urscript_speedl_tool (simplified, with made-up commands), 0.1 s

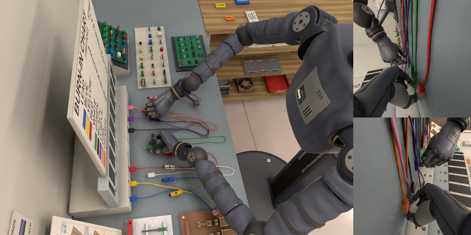R -102 982 646, -79 57 23, -31 -4 -95, 10, tips 13 29 124, 15 65 125, 6 43 74, -10 40 66, -22 39 59. L -76 982 477, -83 56 -4, 8 4 -100, 10, tips 12 -29 124, 15 -65 125, 6 -43 74, -10 -40 66, -22 -39 59. Base. Camera 992, 2 85 53, 100 -2 0

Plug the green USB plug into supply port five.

right: speedl(in_tool([0.000, 0.000, 0.000, 0.00, 0.00, 0.00]), a=5)
right: rq_move(229)
right: set_thumb([0.004, 0.010, 0.008])
right: set_index([0.004, -0.031, 0.002])
right: set_middle([0.000, 0.000, 0.000])
right: set_ring([0.000, 0.000, 0.000])
right: set_little([0.000, 0.000, 0.000])
left: speedl(in_tool([0.000, 0.000, 0.000, 0.00, 0.00, 0.00]), a=5)
left: rq_move(230)
left: set_thumb([-0.005, -0.029, 0.000])
left: set_index([0.005, 0.027, -0.002])
left: set_middle([0.000, 0.000, 0.000])
left: set_ring([0.000, 0.000, 0.000])
left: set_little([0.000, 0.000, 0.000])
set_base([0.000, 0.000, 0.00])
